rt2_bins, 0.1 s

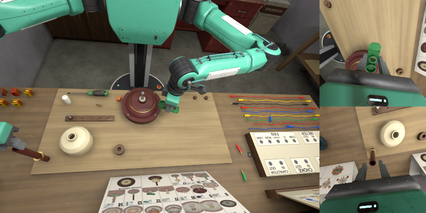R 713 -380 212, 1 0 -100, 0 100 0, 36. L 542 115 160, 1 0 -100, 93 -36 1, 33. Base. Camera 848 -26 694, -49 16 -86, 6 99 15

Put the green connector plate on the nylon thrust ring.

0 128 128 128 128 128 128 171 118 112 132 128 129 141 196 128 128 128
